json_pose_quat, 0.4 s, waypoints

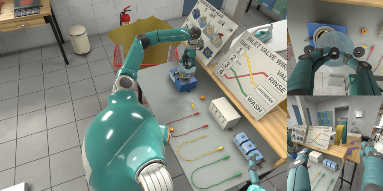R 376 -366 427, 88 47 -7, 48 -88 4, 126, tips 0 -75 146, 12 74 147, -12 74 147. L 516 394 195, -1 0 -100, 5 -100 0, 21, tips 0 19 145, 12 -19 146, -12 -18 147. Base. Camera -79 -435 1050, 21 61 -76, 94 -34 -1
{"right": {"position": [0.376, -0.366, 0.427], "rotation": [0.153, -0.705, -0.193, -0.665], "gripper": 0.126, "thumb": [0.000, -0.075, 0.146], "index": [0.012, 0.074, 0.147], "middle": [-0.012, 0.074, 0.147]}, "left": {"position": [0.516, 0.394, 0.195], "rotation": [0.000, 1.000, 0.026, -0.004], "gripper": 0.021, "thumb": [0.000, 0.019, 0.145], "index": [0.012, -0.019, 0.146], "middle": [-0.012, -0.018, 0.147]}, "base": [0.000, 0.000, 0.000]}

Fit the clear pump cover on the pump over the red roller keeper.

{"left": {"position": [0.526, 0.431, 0.178], "rotation": [-0.001, 1.000, 0.008, -0.004], "gripper": 0.006, "thumb": [0.000, 0.006, 0.141], "index": [0.012, -0.010, 0.143], "middle": [-0.012, -0.008, 0.143]}}
